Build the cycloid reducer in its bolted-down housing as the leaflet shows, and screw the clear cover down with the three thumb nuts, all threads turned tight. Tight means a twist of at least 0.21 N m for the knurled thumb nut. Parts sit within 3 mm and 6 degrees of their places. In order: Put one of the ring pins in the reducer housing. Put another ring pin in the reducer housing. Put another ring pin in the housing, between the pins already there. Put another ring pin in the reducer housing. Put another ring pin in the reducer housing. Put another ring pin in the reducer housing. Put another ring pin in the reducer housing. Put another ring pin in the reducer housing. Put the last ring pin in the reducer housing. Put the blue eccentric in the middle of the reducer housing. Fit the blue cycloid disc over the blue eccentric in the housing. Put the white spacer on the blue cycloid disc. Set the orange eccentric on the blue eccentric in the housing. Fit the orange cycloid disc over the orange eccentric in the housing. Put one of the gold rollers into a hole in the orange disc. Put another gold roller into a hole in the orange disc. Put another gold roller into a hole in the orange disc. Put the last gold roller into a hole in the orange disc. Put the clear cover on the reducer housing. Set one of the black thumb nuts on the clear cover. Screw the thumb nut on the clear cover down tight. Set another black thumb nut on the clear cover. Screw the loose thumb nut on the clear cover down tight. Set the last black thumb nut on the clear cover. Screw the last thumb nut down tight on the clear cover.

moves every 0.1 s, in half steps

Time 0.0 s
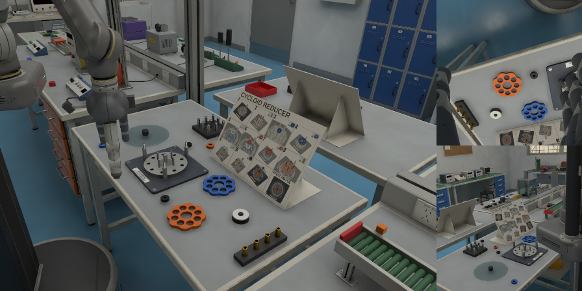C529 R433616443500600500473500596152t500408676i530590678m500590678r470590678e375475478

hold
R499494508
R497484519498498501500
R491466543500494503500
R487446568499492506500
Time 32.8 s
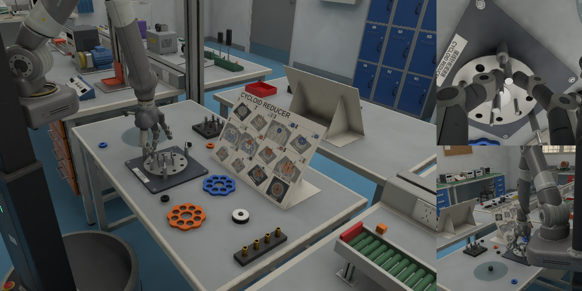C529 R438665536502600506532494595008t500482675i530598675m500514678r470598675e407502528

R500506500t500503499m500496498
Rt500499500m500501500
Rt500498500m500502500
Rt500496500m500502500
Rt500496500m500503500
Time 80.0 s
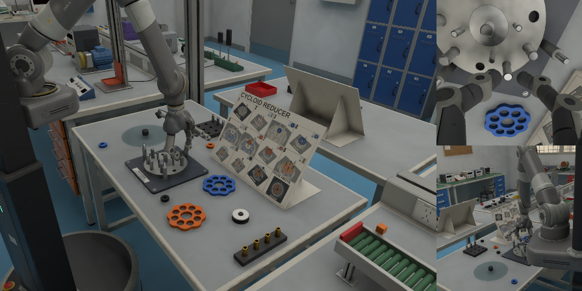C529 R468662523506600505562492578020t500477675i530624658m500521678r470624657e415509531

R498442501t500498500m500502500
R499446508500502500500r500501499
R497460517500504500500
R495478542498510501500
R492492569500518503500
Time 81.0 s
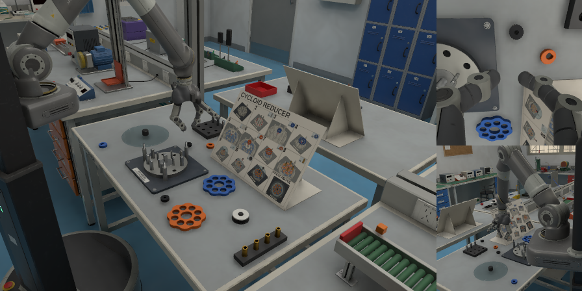C529 R475651562506600502586494551024t500475676i530624657m500522678r470623659e404507558

R577500610501534502500
R585500604501532502500e522570573
R592502599500532500500
R589502599502532499500
R584500595502532499500
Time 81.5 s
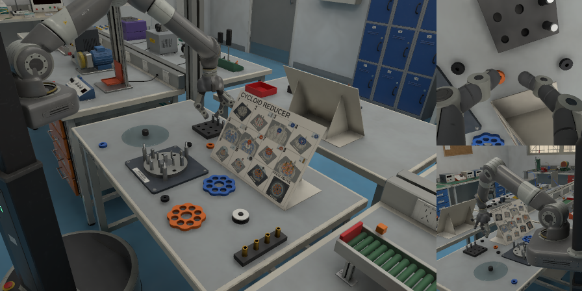C529 R498651591504600500598496521024t500475676i530624657m500522678r470623659e411528577

R572500589502528499500
R560504578502524499500
R540516557503518498500
R526530533502510496500
R513532515500504497500
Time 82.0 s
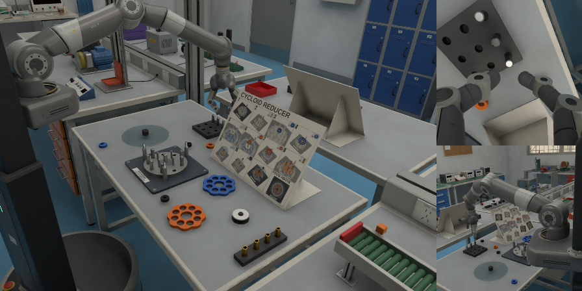C529 R509656607505600499600495504024t500476676i530624657m500523678r470623659e418548584

R505526504
R502514499502500499500
hold
hold
hold
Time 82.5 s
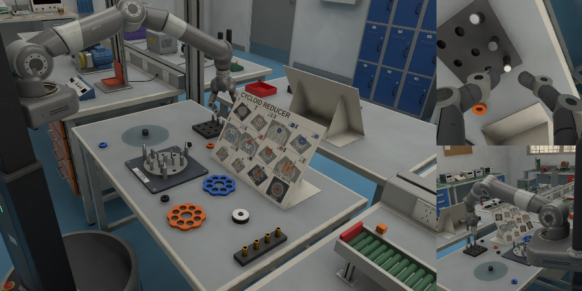C529 R510658608505600500600495504024t500476676i530624657m500523678r470623659e419551584

R500504500
R500510500
R500520500
R500528500502500499500
R500532500
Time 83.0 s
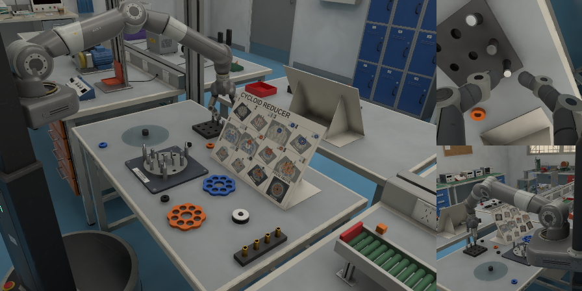C529 R510663608505600500600495504024t500476676i530624657m500523678r470623659e419553584

R499530498
R500522500
R500512500
R500506500
hold
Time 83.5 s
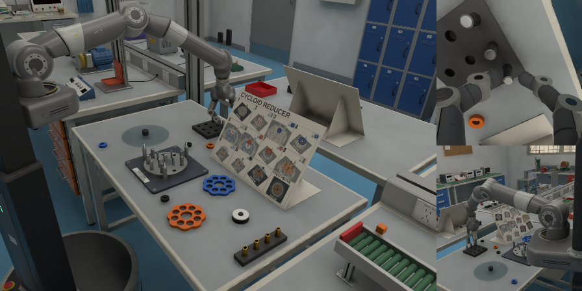C529 R510668608505600500600495504024t500476676i530624657m500523678r470623659e420555584

hold
Rt500503500m500495500r500502498
Rt500504500
Rt500504500m500495500
Rt500504501m500494500
Rt500504501m500495500
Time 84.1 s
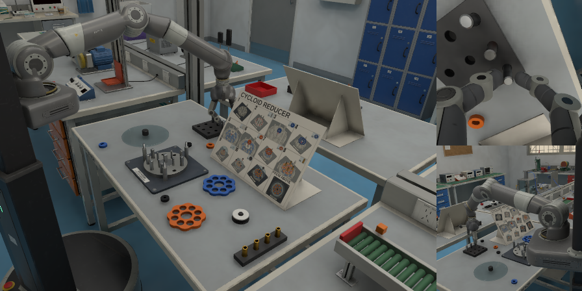C529 R510668608505600500600495504014t500479676i530624657m500517678r470622660e420555584

Rt500505500m500494500
Rt500501499m500498499
Rt500505497i500498502m500491496r500501499
Rt500509496i500493506m500485493r500497502
Rt500512495m500482492r500493505
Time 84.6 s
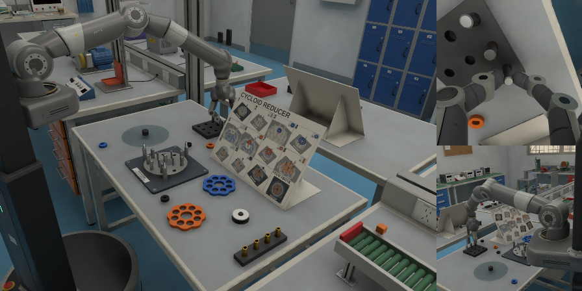C529 R510668608505600500600495504009t500481676i530622659m500514678r470620661e420555584

Ri500492506r500492506
Ri500492506r500495504
Ri500492506r500498501
Ri500492505
Ri500492505
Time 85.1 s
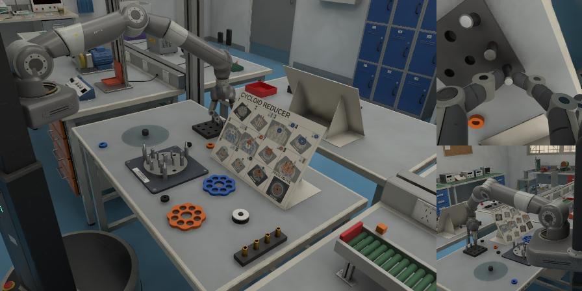C529 R510668608505600500600495504008t500482675i530610668m500513678r470606672e420556584

R500498500i500492505r500502498
R500488500i500492505
R500476500
R499454498
R499434498
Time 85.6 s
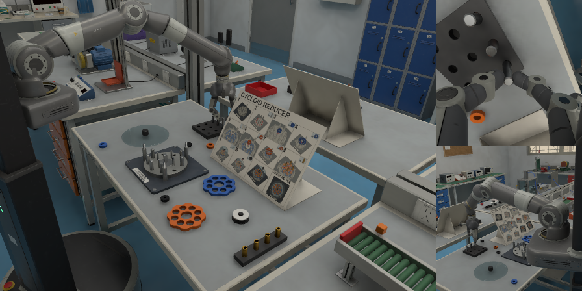C529 R510663607505600501600495504008t500482675i530600675m500513678r470602674e419552584

R496418501
R487418499
R467432491498502501500e464442508
R444452483498504501500
R420474473498506501500
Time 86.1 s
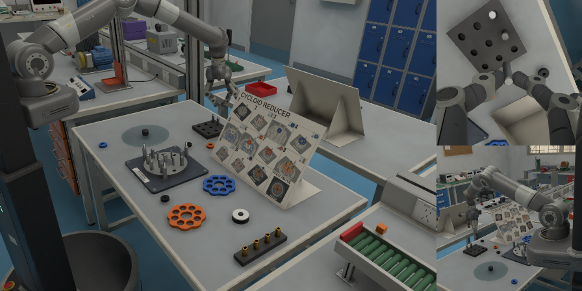C529 R503644606506600500600494502008t500482675i530600675m500513678r470602674e411536584

R404490460500508503500
R399498439500508503500
R402498420498508501500
R417498399498510501500
R434500385498510501500
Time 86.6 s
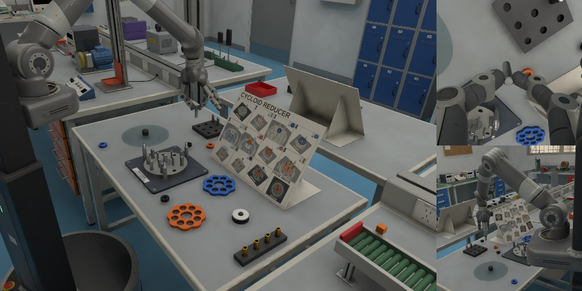C529 R478642587506600500600494494008t500482675i530600675m500513678r470602674e395514579

R455502373500510503500e489458454
R469500368500510503500
R480500367498508501500
R486500365498508501500
R486500365498510501500
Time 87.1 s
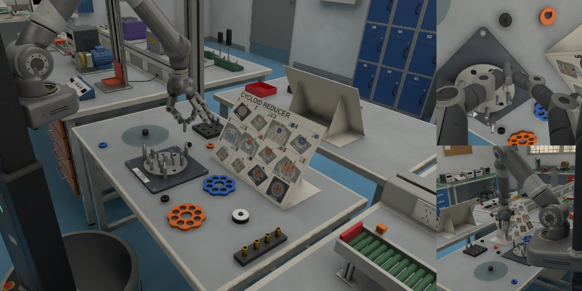C529 R469643551506600500599494486008t500482675i530600675m500513678r470602674e396505564

R487498367498510501500
R482498373498508501500
R477500384500508500500
R476504410500508500500
R477508436
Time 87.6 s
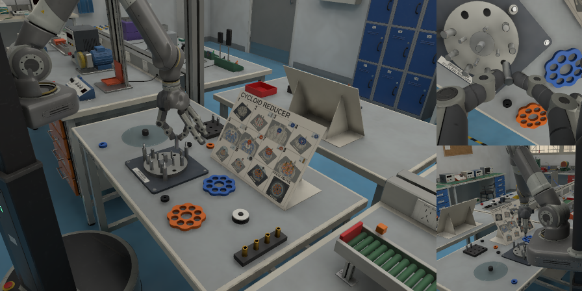C529 R464643519505600500597495478008t500482675i530600675m500513678r470602674e400501548

R485524464498502501500
R492542486
R498558497
R500564500e543536502
R500552500
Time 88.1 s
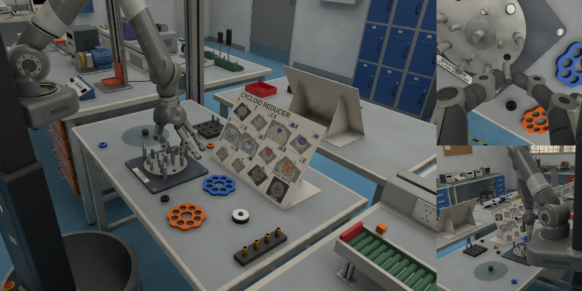C529 R462655514504600499597495477008t500482675i530600675m500513678r470602674e409507546

R500534500
R500516500
hold
hold
hold
hold
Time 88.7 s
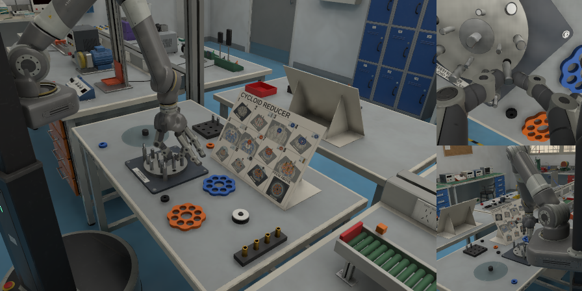C529 R462660514505600499597495477008t500482675i530600675m500513678r470602674e412510545

hold
R499502498502500496500
R499504498505500494500
R500506497
R499508498
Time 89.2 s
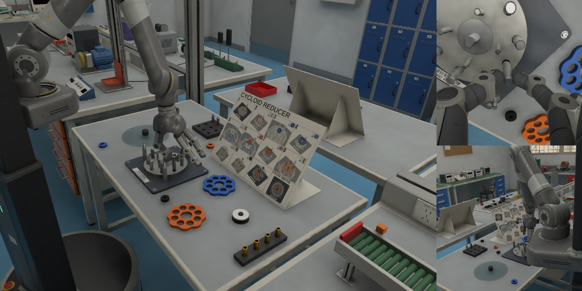C529 R462661513508600502597493477008t500482675i530600675m500513678r470602674e412509542

R498508501
R500508500
R500508500
R500510500
R500508500
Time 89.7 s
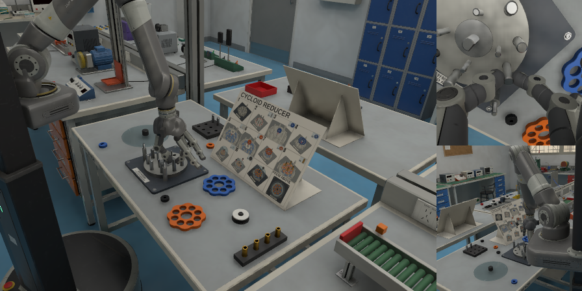C529 R462664513507600501597493477008t500482675i530600675m500513678r470602674e414510541

R500508500
R500508500
R500510500t500509497m500486494r500506497
Rt500504499m500494498r500502499
R500502500t500499500m500501500r500499500
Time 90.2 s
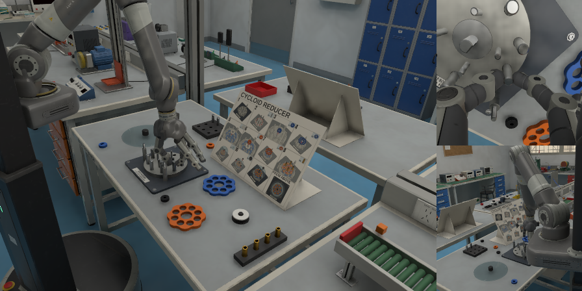C529 R462666513507600501597493477009t500481676i530600675m500514678r470605672e416512540

Rt500498500m500502500
Rt500497500m500503500r500498501
Rt500496500m500503500
Ri500505497m500504500r500505498
Rt500498500i500508495r500507496
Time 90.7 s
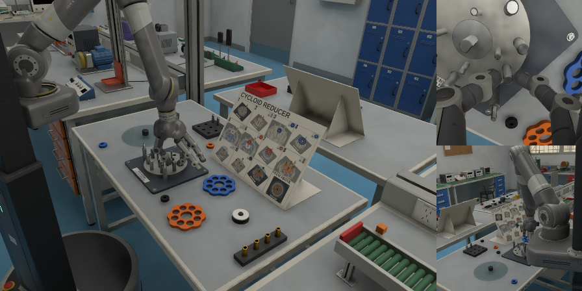C529 R462666513508600502597493477018t500477676i530602674m500519678r470605672e416512540

Ri500514491m500503500r500513491
Ri500515490r500512491
Ri500515489r500508494
Ri500511491r500505496
Rr500505496
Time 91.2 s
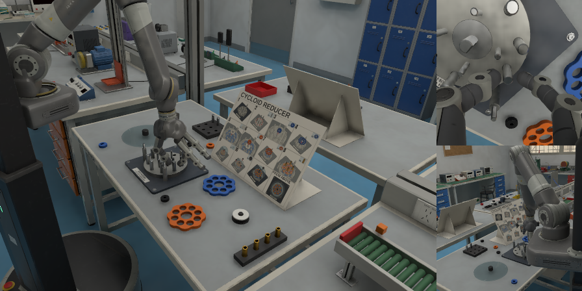C529 R462666513508600502597493477021t500477676i530622660m500521678r470614666e416512540

Ri500504497r500505496
Ri500502498
Rr500505496
R500492500r500505496
R500480500r500505496
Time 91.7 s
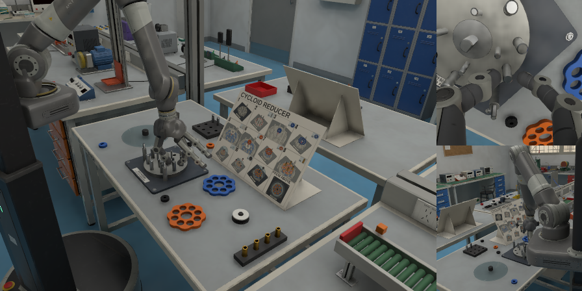C529 R462665513508600502597493477021t500477676i530624657m500521678r470620661e415511540

R498462501r500505495
R498446501t500499500m500502500
R501444504r500504496
R504454509r500503497
R511472529t500499500r500503497
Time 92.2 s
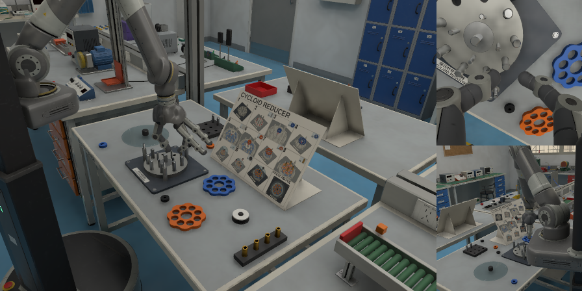C529 R463652515508600502597492477023t500476676i530624657m500523678r470620661e407504543

R516490555500498500500
R518498585498496501500r500503497
R518500609498496501500r500503497
R512500626498496501500r500503497
R505500629498496501500r500503497
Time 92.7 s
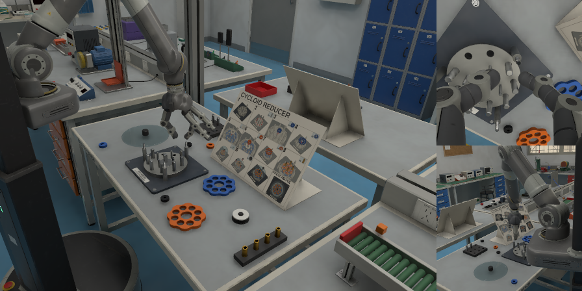C529 R467651543507600501598493480024t500475676i530624657m500523678r470617664e402506558

R503500630500494500500
R503500630500494500500r500505496e472518568
R507500632501494502500e473524570
R511500631500494500500
R523500628500496500500r500505496
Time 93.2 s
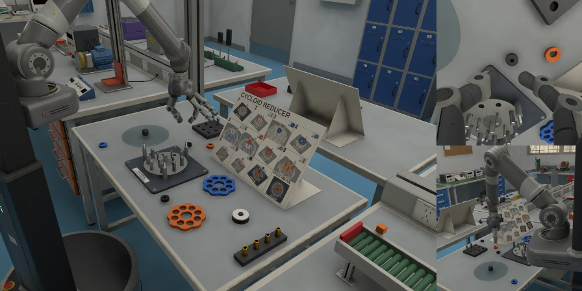C529 R469651579506600500599494485024t500475676i530624657m500523678r470621661e394512577

R536500624500496500500r500504496
R554502616500494500500
R570500607501494502500r500504496
R585500590501496502500
R594500571500496500500
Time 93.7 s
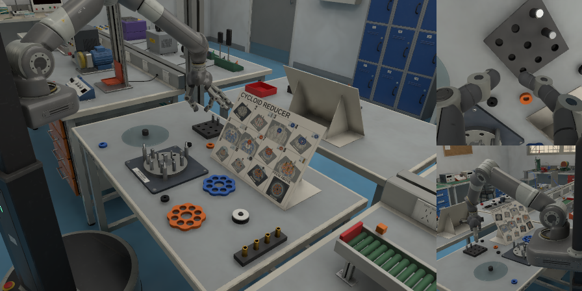C529 R486651608505600499599495489024t500475676i530624657m500523678r470621660e399529589

R592502555502496499500
R585502538502496499500
R565512523
R541528513503498498500
R521534505r500505496
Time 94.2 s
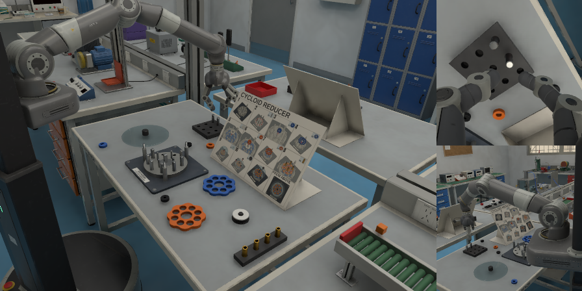C529 R503656616504600499600496492024t500475676i530624657m500523678r470621660e413548589

R507528500
R502518496r500503497
hold
hold
hold
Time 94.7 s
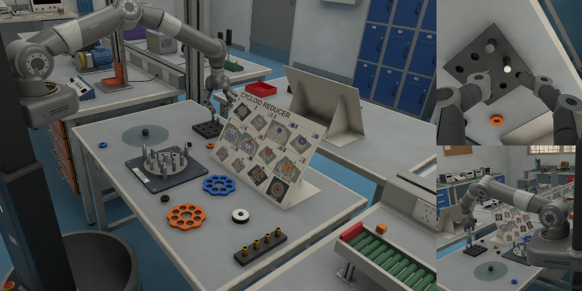C529 R504659616505600500600495492024t500475676i530624657m500523678r470625657e414550589

R500504500
R500510500
R502518499
R502526499
R499530498
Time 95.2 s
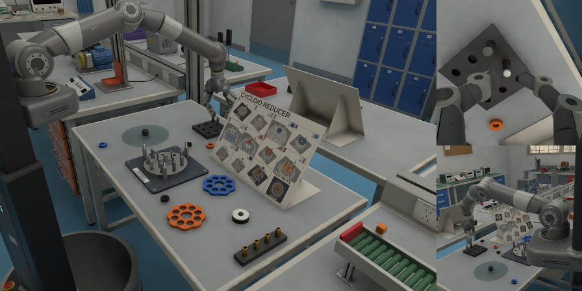C529 R504663616505600500600495492024t500475676i530624657m500523678r470625657e415552589

R497530500
R500520500
R501512502
hold
hold
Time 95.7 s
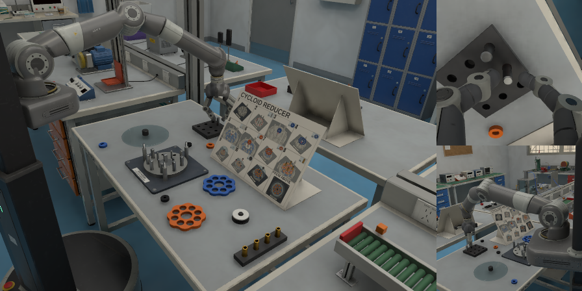C529 R504668616505600500600495492024t500475676i530624657m500523678r470625657e416555589

Rt500504500m500495500
Rt500505500
Rt500505500m500494500
Rt500505500m500494500
Rt500505500m500494500
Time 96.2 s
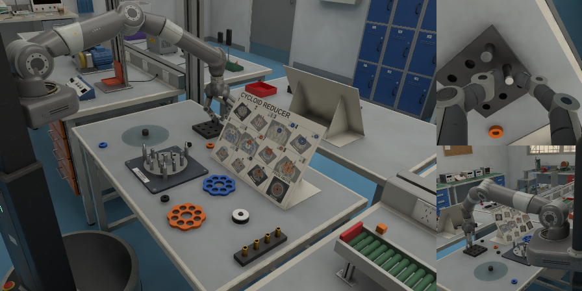C529 R504668616505600500600495492012t500481676i530624657m500516679r470625657e416555589

Rt500505500m500494500
Rt500502499i500499501m500495498r500499501
Rt500506497i500495504m500489494r500494505
Rt500510495i500493506m500482491r500493506
Rt500511495i500492506r500493506
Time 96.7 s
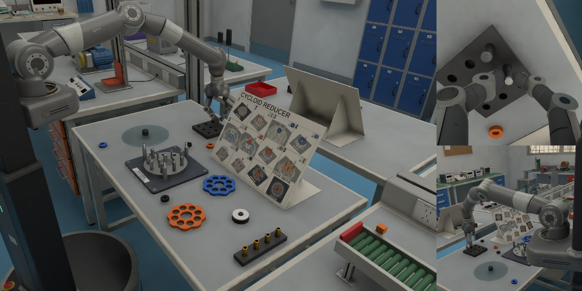C529 R504668616505600500600495492008t500482676i530619661m500514678r470620661e416555589

Rt500512496i500492506r500492506
Rt500511496i500492506r500492506
Ri500492505r500492506
Ri500492505m500483493r500492505
Ri500492505r500492505
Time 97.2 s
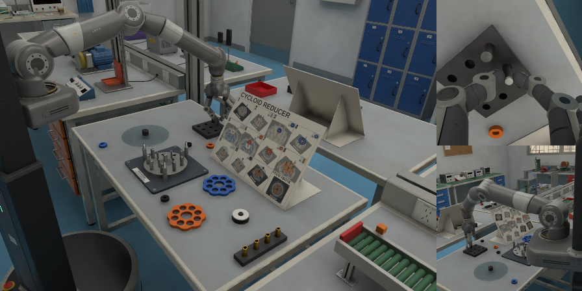C529 R504668616505600500600495492008t500482676i530607669m500514678r470608670e416555589

R500498500i500492505r500492505
R500490500i500492504r500492504
R500476500i500491504
R499452498e488476504
R499432498i500496502r500496502
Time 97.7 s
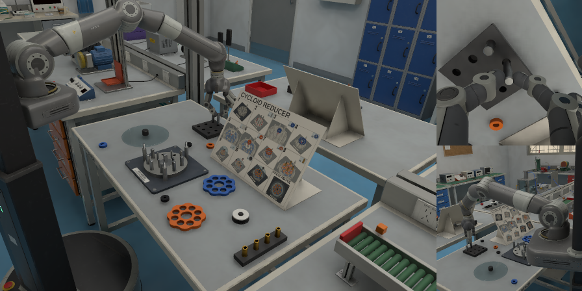C529 R504660616505600500600495492008t500483676i530596675m500514678r470598675e414552589

R498420497
R493416490498498501500
R479432471498492501500
R464454449498488501500
R447476425498484501500
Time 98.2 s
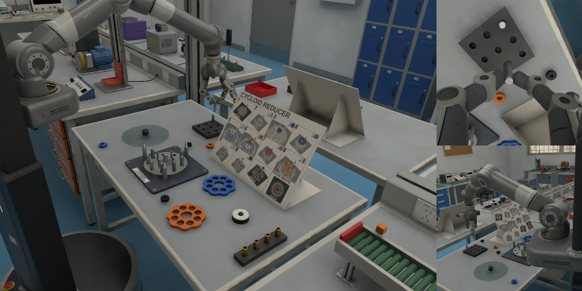C529 R498643608506600500600494498008t500483676i530595676m500514678r470595676e408535587

R434490412500480500500
R421496404500478500500
R414498399498478501500
R415500393497476502500
R419500391497476502500e469436446
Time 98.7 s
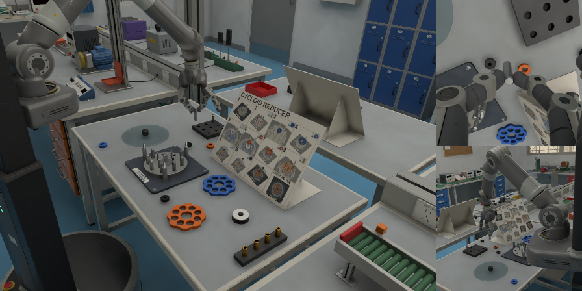C529 R477642580506600501598494520008t500483676i530595676m500514678r470595676e397512574

R424500387500476503500e476444441
R429500384500476503500e483450434
R443500384498478501500
R456500389498480501500
R471502410498484501500
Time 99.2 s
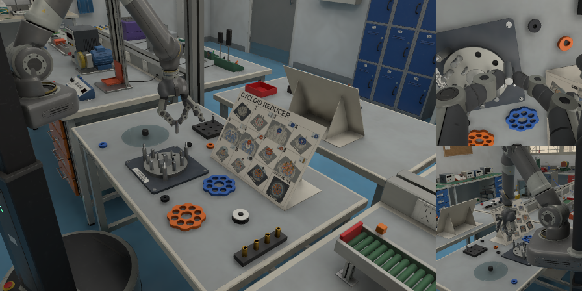C529 R461642549506600503591494541008t500483676i530595676m500514678r470595676e393499555

R484508435498488501500
R494526463
R499544484
R499560496498500501500
R500566500
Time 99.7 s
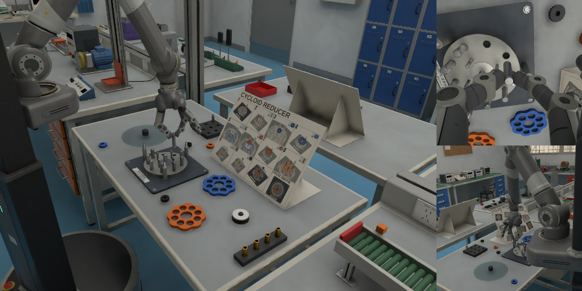C529 R459654542505600502589495544008t500483676i530595676m500514678r470595676e400502551

R500552500
R500532500500500500500
R499514498
R498502501
hold
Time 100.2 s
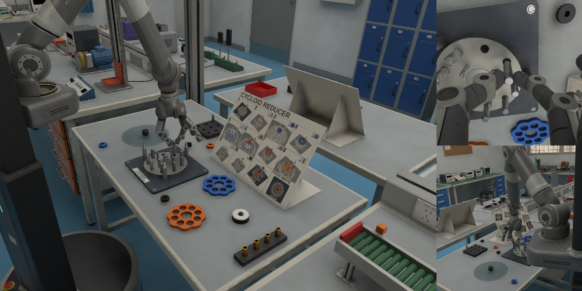C529 R459660542504600502589495544008t500483676i530595676m500514678r470595676e406506551

hold
R500500500
R500502500500500497500
R498506501502500496500
R498506501
R500508500
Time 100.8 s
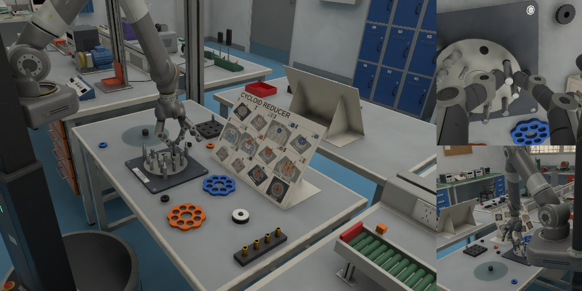C529 R459661542506600503589493544008t500483676i530595676m500514678r470595676e407506550

R500508500
R500508500
R500508500
R500510500
R500510500
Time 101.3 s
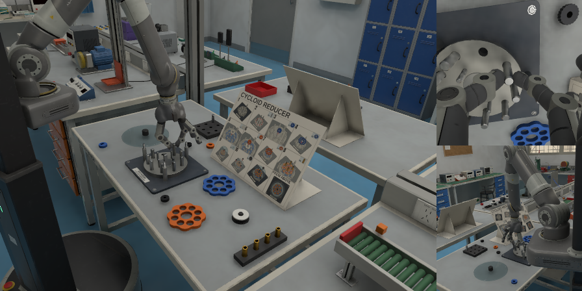C529 R459664542506600503589493544008t500483676i530595676m500514678r470595676e408508550

R500508500
R500508500
R500508500t500509497m500487495r500499500
R500506500t500503499m500495498
Rt500499500m500501500r500501500
